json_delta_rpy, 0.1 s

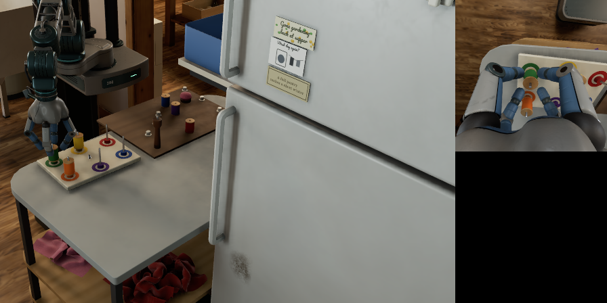R 487 -437 78, -1 0 -100, 63 77 0, 43, tips 0 -31 158, 30 0 158, 0 31 158, -33 0 158. Camera 1808 -1103 988, -57 62 -54, 70 71 7

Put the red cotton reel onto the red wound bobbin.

{"arm": {"position": {"x": 1.2, "y": 5.7, "z": 20.7}, "grip": 0.30}}
